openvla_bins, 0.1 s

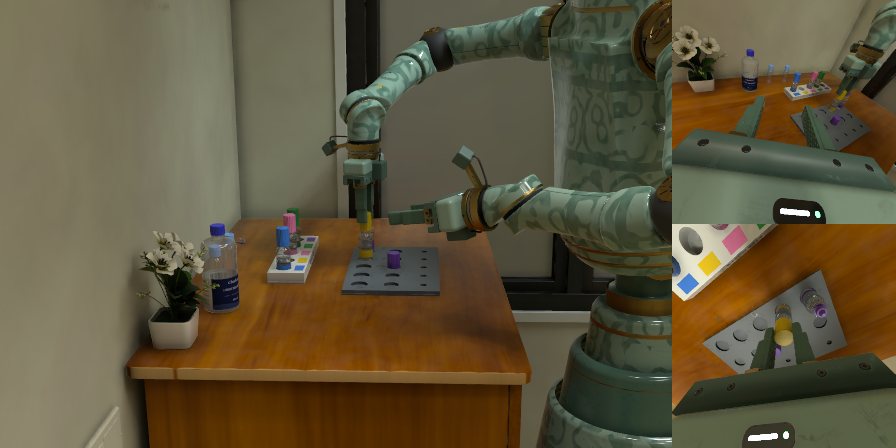R 59 -18 1735, 3 97 26, 39 -25 88, 23. L 115 -16 1365, -75 6 66, 64 -20 74, 52. Base. Camera 520, -2 -97 -25

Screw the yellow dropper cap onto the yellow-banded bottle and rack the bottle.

128 128 128 128 128 128 32 128 128 128 128 128 128 121 128 128 128
